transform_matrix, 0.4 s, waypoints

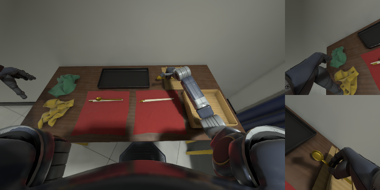R 631 -197 57, 16 1 -99, 99 6 16, 3, tips 15 37 124, 21 55 126, 4 55 125, -13 54 121, -28 51 110. L 381 549 263, 0 0 -100, -96 -30 0, 96, tips 15 12 123, 21 -106 124, 4 -106 125, -13 -107 122, -28 -104 102. Base. Head 0 57. Camera 103 1 625, 54 0 -84, 0 -100 0
right matrix: -0.060 0.986 0.157 0.631 0.998 0.060 0.007 -0.197 -0.003 0.157 -0.988 0.057; gripper: 0.003; thumb: 0.015 0.037 0.124; index: 0.021 0.055 0.126; middle: 0.004 0.055 0.125; ring: -0.013 0.054 0.121; little: -0.028 0.051 0.110
left matrix: 0.296 -0.955 -0.004 0.381 -0.955 -0.296 -0.002 0.549 0.001 0.004 -1.000 0.263; gripper: 0.096; thumb: 0.015 0.012 0.123; index: 0.021 -0.106 0.124; middle: 0.004 -0.106 0.125; ring: -0.013 -0.107 0.122; little: -0.028 -0.104 0.102
base: 0.000 0.000 0.000
head: 0.002 0.999

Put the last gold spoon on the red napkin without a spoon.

right matrix: -0.077 0.991 0.107 0.494 0.997 0.077 0.008 -0.131 0.000 0.107 -0.994 0.049; gripper: 0.000; thumb: 0.015 0.050 0.120; index: 0.021 0.048 0.123; middle: 0.004 0.051 0.123; ring: -0.013 0.052 0.121
left matrix: 0.296 -0.955 -0.003 0.381 -0.955 -0.296 -0.002 0.549 0.001 0.004 -1.000 0.263
